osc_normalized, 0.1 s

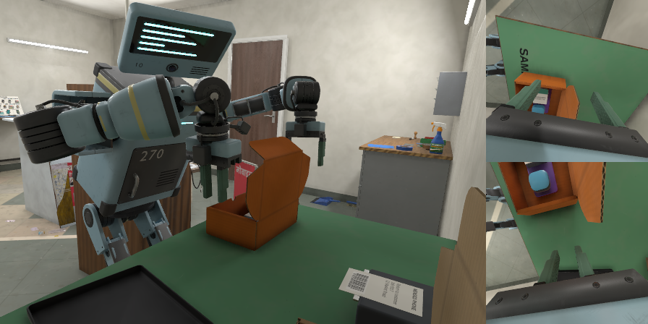R 548 -228 159, -1 10 -99, 100 3 -1, 30. L 569 166 180, 8 -7 -99, 100 1 8, 96. Base. Camera 961 -710 358, -57 80 -20, 81 59 4

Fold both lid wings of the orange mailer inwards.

[0.088, 0.031, 0.021, -0.036, -0.003, 0.000, 0.45, 0.094, 0.041, -0.014, 0.027, 0.032, 0.000, -0.75, 0.000, 0.000, 0.000]
